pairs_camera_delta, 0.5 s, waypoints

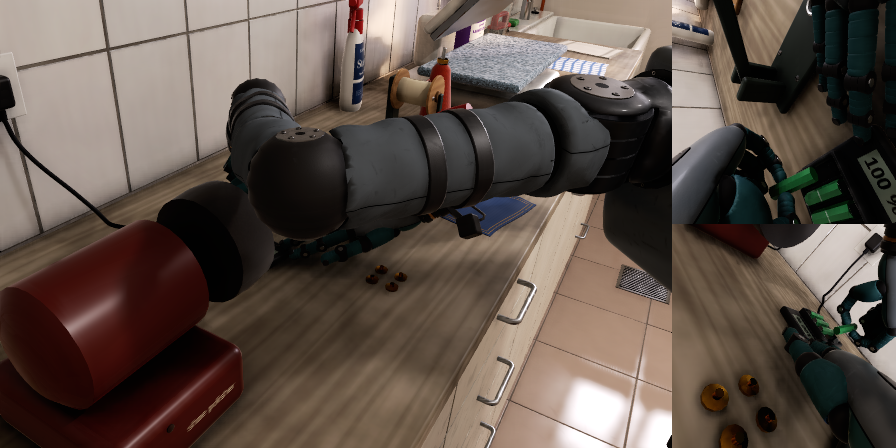R 23 73 821, -31 80 51, -95 -22 -23, 29, tips 56 103 74, 26 141 100, 5 154 102, -18 145 97, -39 120 88. L -150 -21 815, -57 68 46, -36 29 -88, 3, tips 18 -33 106, 19 -58 108, 6 -44 66, -10 -42 59, -21 -41 53. Camera 449, 5 -86 -50

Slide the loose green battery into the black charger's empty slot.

R: position x=+2 y=+4 z=+2 rotation rx=-0.1 ry=+0.1 rz=-1.2 grip=-15 thumb thumb_x=+0 thumb_y=+0 thumb_z=+0 index index_x=+0 index_y=+2 index_z=-4 middle middle_x=+1 middle_y=-9 middle_z=+9 ring ring_x=+0 ring_y=+0 ring_z=+0 little little_x=-1 little_y=+2 little_z=-3 | L: position x=-2 y=+4 z=+5 rotation rx=+0.9 ry=-0.5 rz=+1.0 grip=-3 thumb thumb_x=+0 thumb_y=-2 thumb_z=-1 index index_x=+1 index_y=+4 index_z=-2 middle middle_x=+0 middle_y=+0 middle_z=+0 ring ring_x=+0 ring_y=+0 ring_z=+0 little little_x=+0 little_y=+0 little_z=-1
